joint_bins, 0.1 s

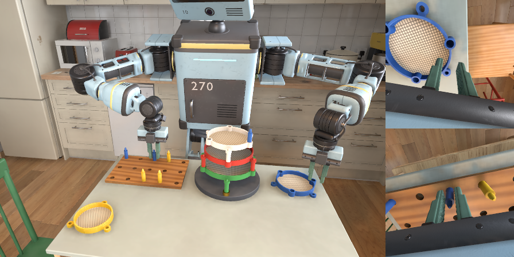R joints 92 55 -104 134 -113 78 -99, 306 -220 143, 0 -1 -100, -1 100 -1, 18. L joints 97 70 -101 112 81 -74 24, 402 375 161, 0 0 -100, 34 94 0, 26. Torso joints 488. Base. Camera 1178 65 673, -90 -13 -41, -14 99 0

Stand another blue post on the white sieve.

128 128 128 128 128 128 128 0 128 128 128 128 128 128 128 60 128 128 128 128
